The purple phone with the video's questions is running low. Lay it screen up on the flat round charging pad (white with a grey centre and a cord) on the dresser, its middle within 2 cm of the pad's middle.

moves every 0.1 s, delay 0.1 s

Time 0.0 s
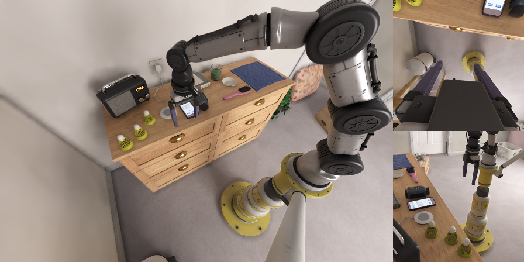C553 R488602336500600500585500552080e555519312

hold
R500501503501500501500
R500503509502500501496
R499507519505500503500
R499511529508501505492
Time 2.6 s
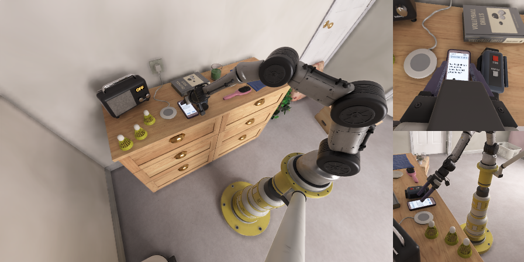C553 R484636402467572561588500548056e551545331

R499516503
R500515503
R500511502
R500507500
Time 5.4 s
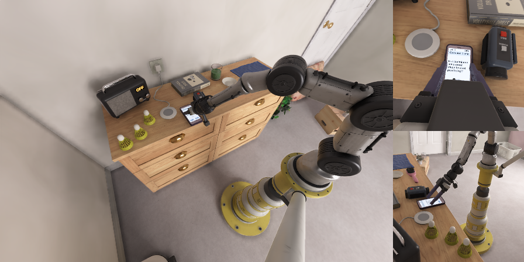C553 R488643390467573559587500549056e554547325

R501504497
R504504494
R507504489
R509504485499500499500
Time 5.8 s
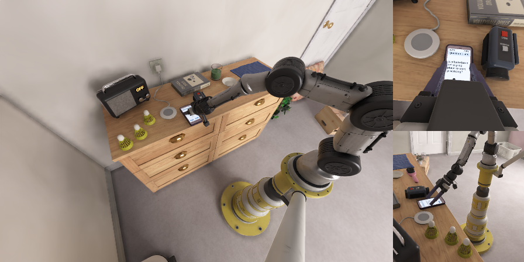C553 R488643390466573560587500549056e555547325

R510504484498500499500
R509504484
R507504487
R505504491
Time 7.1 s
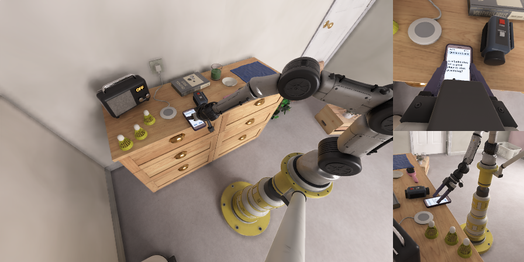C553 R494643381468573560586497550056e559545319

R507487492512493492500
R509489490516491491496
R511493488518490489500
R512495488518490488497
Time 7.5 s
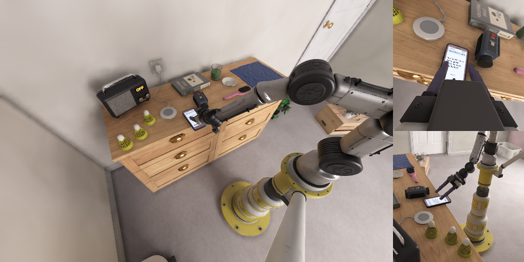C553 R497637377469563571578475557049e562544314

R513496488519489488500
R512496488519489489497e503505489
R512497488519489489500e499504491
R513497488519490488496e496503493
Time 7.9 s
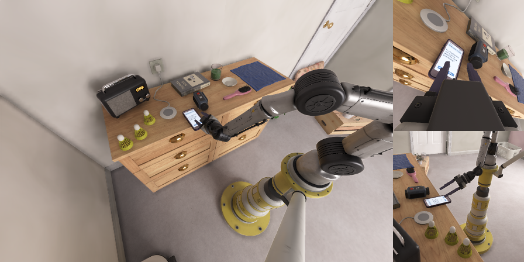C553 R502635372466547581562446557043e564546308

R513497488519490488500e494504494
R512497488519489488500e492505496
R512499488518489488500e493509497
R511502489518490489497e490513498
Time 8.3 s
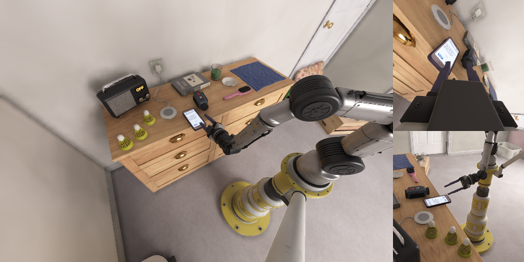C553 R508634366459530586540421546039e562548305

R511507489519490489500e482519502
R509511490519489488500e480525504
R506515492519489488500e479531509
R505518495519490489500e481535512
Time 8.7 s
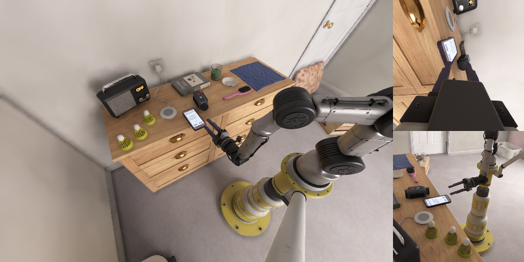C553 R512638362449513585518405526036e555555306

R502517498517490490500
R500515501514492492500
R499511501510494494500
R499508501506496496500
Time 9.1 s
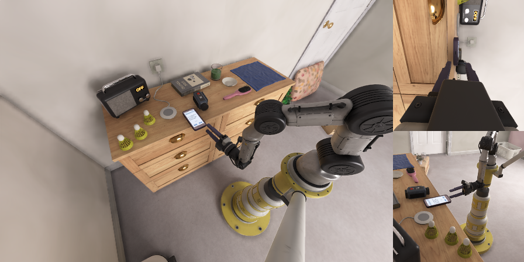C553 R513645361438502579503400504036e550570311

hold
R500501501501500500500
hold
R500500500
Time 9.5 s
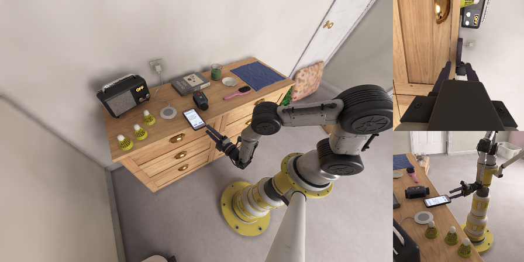C553 R513646361437500577500400500036e550573314

R499499500
R496499504
R493499510
R490499514
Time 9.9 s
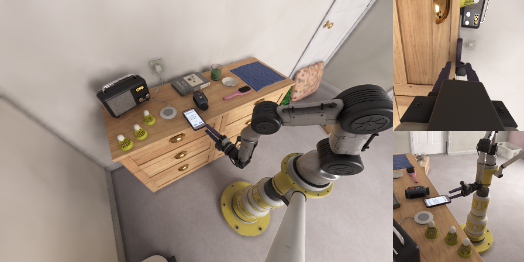C553 R512646362437500577500400500036e550573314

R488500515
R490500512
R494500507
hold
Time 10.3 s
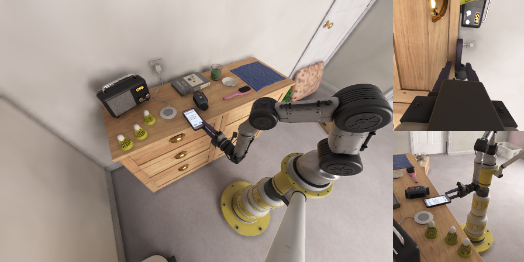C553 R507646368437500578500400500036e549573318

R499500501
R500500500500499500464
R500500500
R499500500
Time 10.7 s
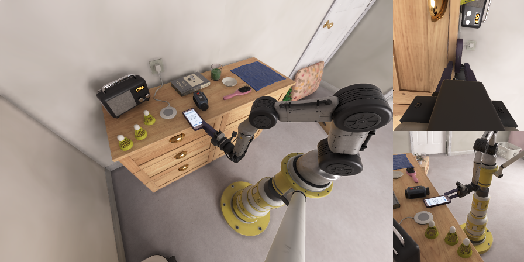C553 R507646369436500577500400500021e550573319

hold
hold
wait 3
R500498500
hold
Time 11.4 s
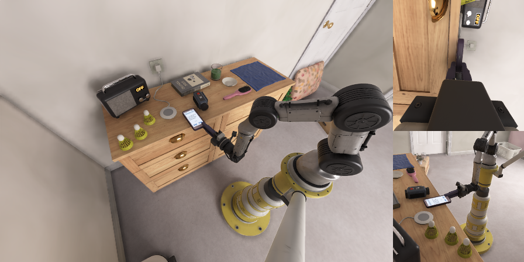C553 R507646369436500577500400500013e550573319

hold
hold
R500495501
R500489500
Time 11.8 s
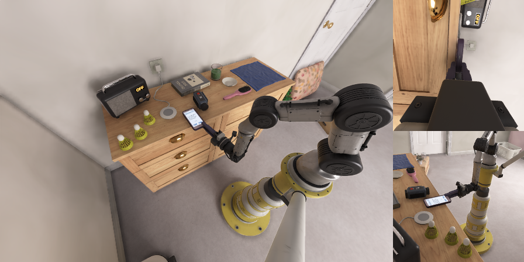C553 R507646369436500577500400500013e550572319

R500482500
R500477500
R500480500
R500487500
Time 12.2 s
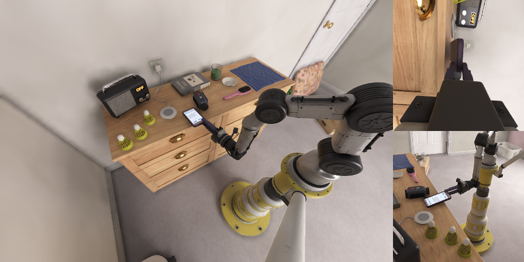C553 R507637369436500577500400500018e552566318

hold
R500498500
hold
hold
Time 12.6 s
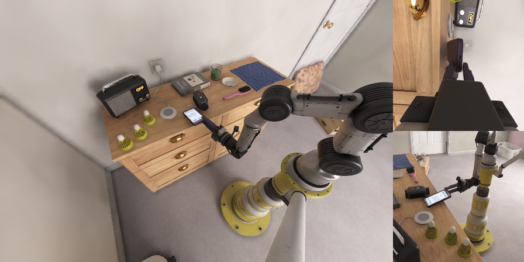C553 R507635369436500577500400500022e553562318

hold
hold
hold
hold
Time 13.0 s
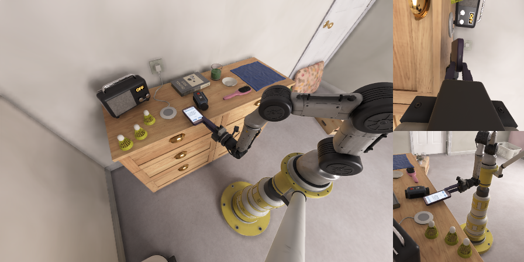C553 R507635369436500577500400500013e553562318

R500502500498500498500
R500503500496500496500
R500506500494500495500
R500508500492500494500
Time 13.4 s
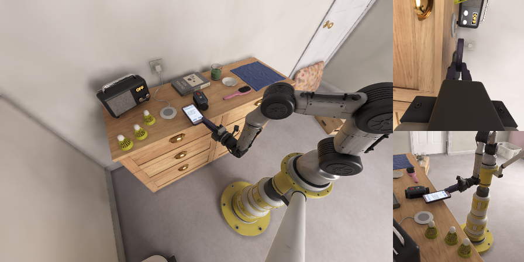C553 R507636369436507577495400505013e553560317

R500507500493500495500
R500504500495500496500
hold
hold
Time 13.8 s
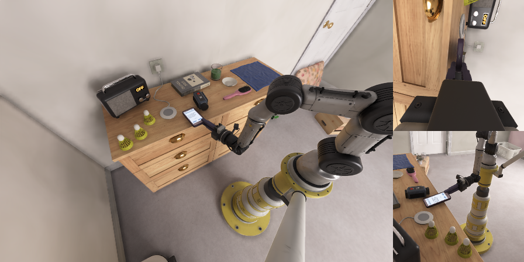C553 R507639369437519575488402515013e555555317

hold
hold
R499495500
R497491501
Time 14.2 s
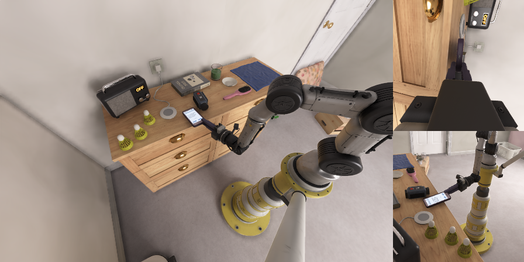C553 R507639369437519576488402515013e555555317

R490485503
R483483505
R473483508
R465486511
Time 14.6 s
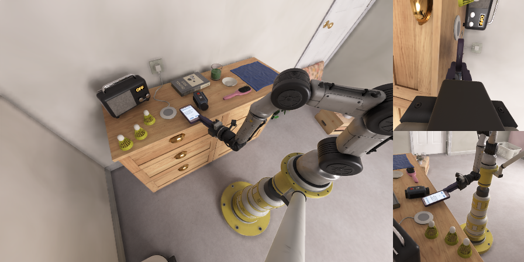C553 R501633370438520576487402515013e556550316

R459493513
R455499514
R457503513501499501500
R461505511
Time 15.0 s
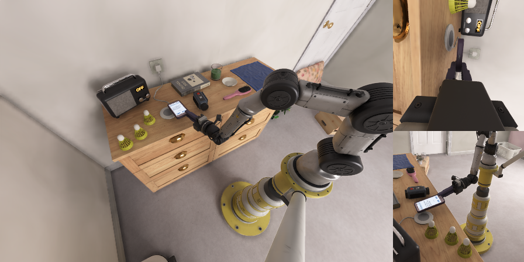C553 R483631376437519576488402515013e550551317

R469509509
R476511507
R485511504
R493508502
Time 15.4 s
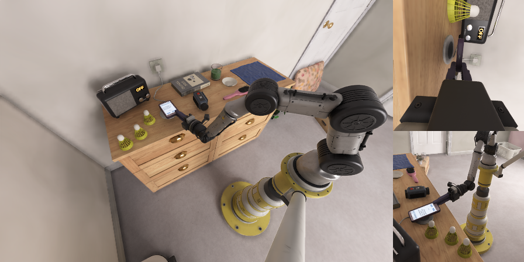C553 R470635380437519575488402514013e543558319

R497505501
R499503501
hold
R500500500
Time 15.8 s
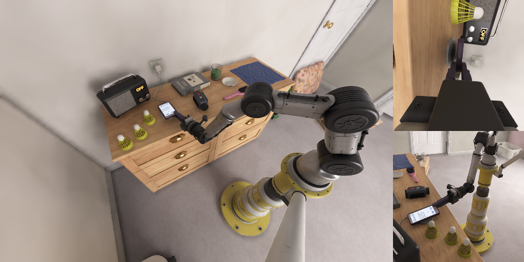C553 R469638380437519575488402514013e541561320

hold
hold
R500500500500499500533
hold
hold
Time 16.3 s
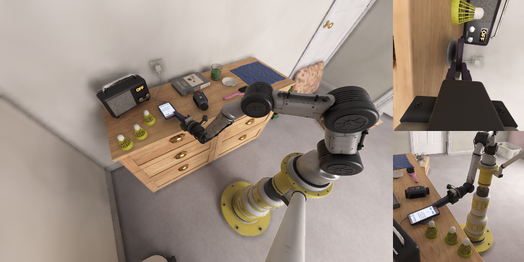C553 R469638380436520575487402515013e541561320

R500499500
hold
hold
hold
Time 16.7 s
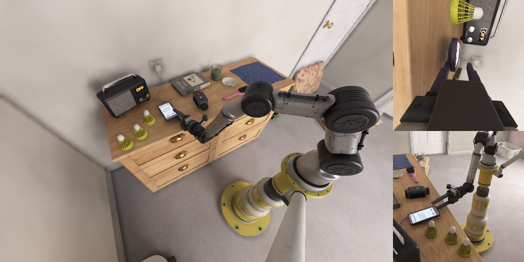C553 R469637380436519575488402514046e541561320

hold
R500501500499501499500
R500501500496501497500
R499502501492500493500
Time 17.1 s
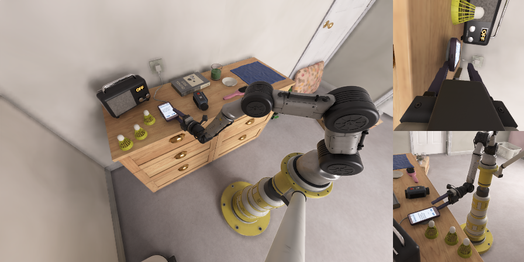C553 R469638380437521575486402516046e541561320

R499503503488500490500
R499503502485500487500
R499504501483500486500
R500503500484500487500
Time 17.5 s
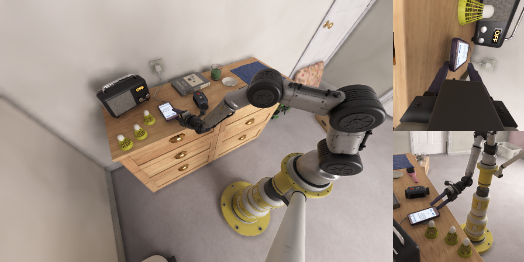C553 R468639381442545568471411534046e543553321

R502503498487500489500
R504502495491500492500
R506502492495500496500
R508499490
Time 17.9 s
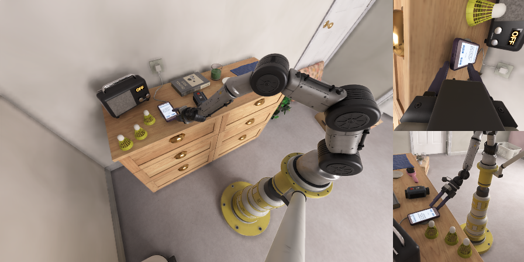C553 R469640380450564559459423549046e543545323

R510494488
R511487487
R511477487
R512471487
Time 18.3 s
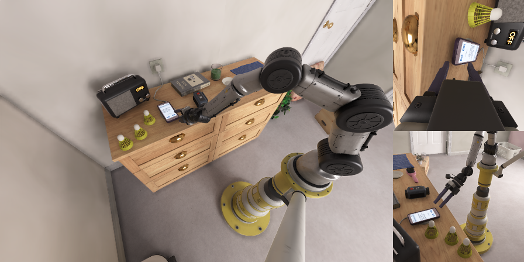C553 R474636374450564559459423549046e546540320

R512468487
R509473488
R506481492
R504489496
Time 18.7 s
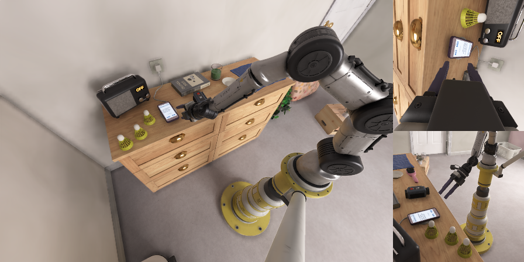C553 R478623369450564558459423549046e554529314

hold
hold
hold
hold
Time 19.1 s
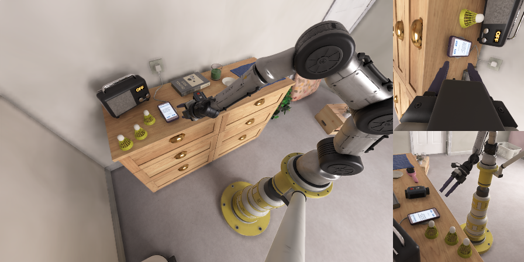C553 R479622368450564558459423549046e555527313

hold
hold
R500500501
hold
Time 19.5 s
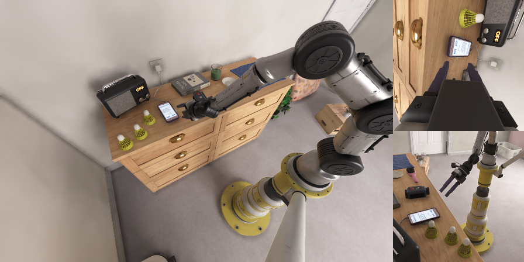C553 R479622368450564559459423549046e555527313

hold
hold
hold
hold
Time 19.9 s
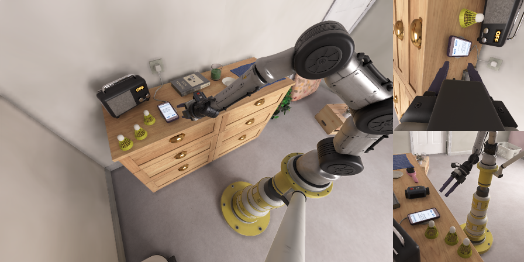C553 R479622369450564559459423549046e555527314

hold
hold
hold
hold
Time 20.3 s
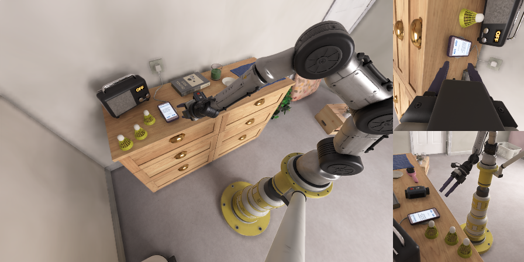C553 R479622369450564559459423549046e555527314

hold
hold
hold
hold
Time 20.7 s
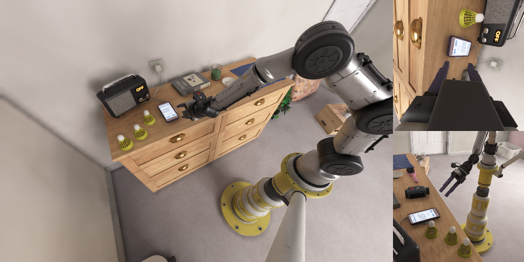C553 R479622369450564559459423549046e555527314

hold
hold
hold
hold
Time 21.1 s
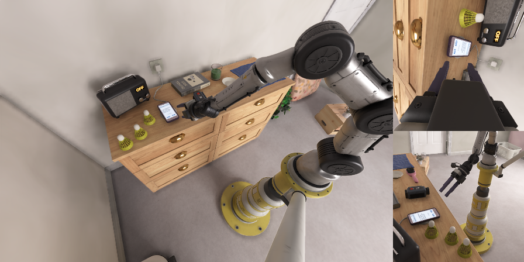C553 R479622369450564559459423549046e555527314

done
